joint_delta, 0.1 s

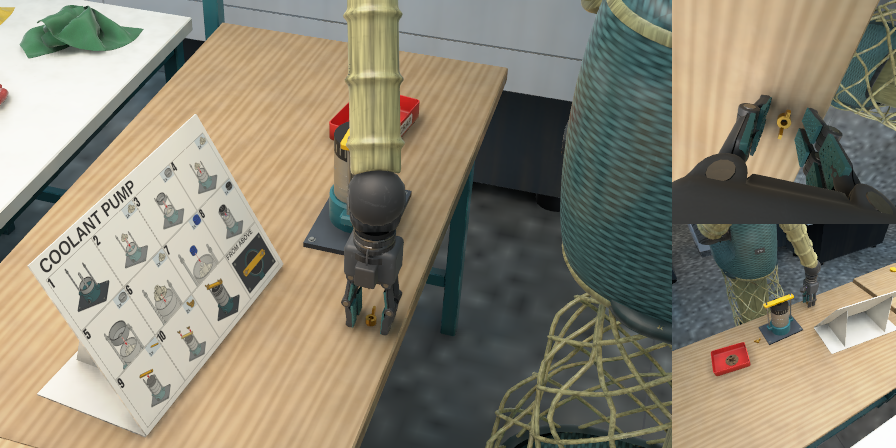R joints 122 -13 47 118 -76 -34 21, 445 189 21, 1 -1 -100, -100 0 -1, 44. Torso joints 656. Camera 122 1357 1131, 25 -75 -61, -95 -31 0

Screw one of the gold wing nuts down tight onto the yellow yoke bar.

R498502500501494498504500
